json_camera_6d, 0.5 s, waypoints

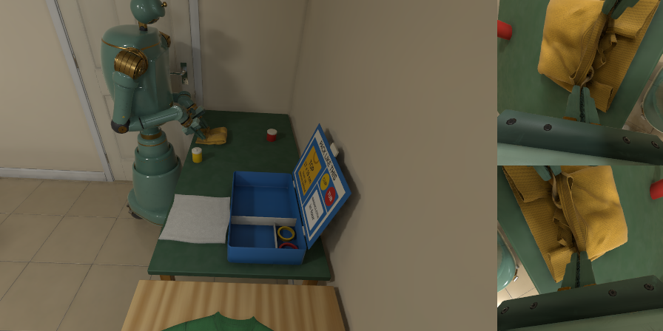R -269 -166 1553, 56 58 59, 83 -38 -41, 3. L -268 -247 1655, 56 75 36, -83 50 25, 4. Base. Camera 1597, 5 -80 -59
{"right": {"position": [-0.269, -0.166, 1.553], "rotation": [0.016, -0.721, 0.693, 0.830, -0.377, -0.411], "gripper": 0.003}, "left": {"position": [-0.268, -0.247, 1.655], "rotation": [-0.007, 0.439, -0.898, -0.828, 0.502, 0.252], "gripper": 0.004}, "base": [0.000, 0.000, 0.000]}

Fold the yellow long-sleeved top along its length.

{"right": {"position": [-0.267, -0.160, 1.558], "rotation": [0.017, -0.721, 0.693, 0.829, -0.377, -0.413], "gripper": 0.000}, "left": {"position": [-0.265, -0.240, 1.659], "rotation": [-0.005, 0.438, -0.899, -0.827, 0.503, 0.250], "gripper": 0.005}, "base": [0.000, 0.000, 0.000]}
